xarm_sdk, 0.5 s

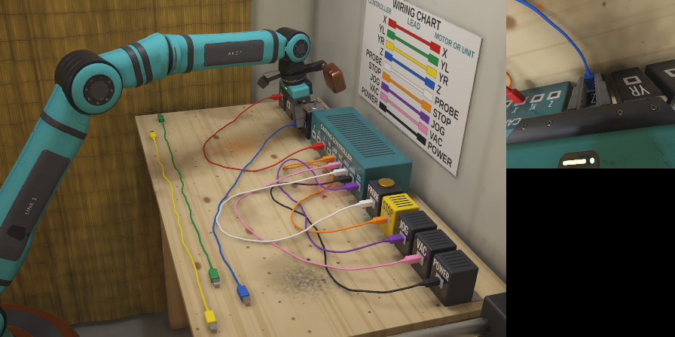R 907 382 889, 14 1 -99, -11 99 0, 16. Camera 518 -1138 1587, 15 87 -48, 99 -17 0
arm.set_servo_cartesian([907.2, 381.6, 889.1, -179.9, 8.3, -173.8])
arm.set_gripper_position(121)

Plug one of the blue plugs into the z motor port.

arm.set_servo_cartesian([906.0, 380.9, 888.9, -179.9, 8.8, -173.9])
arm.set_gripper_position(237)
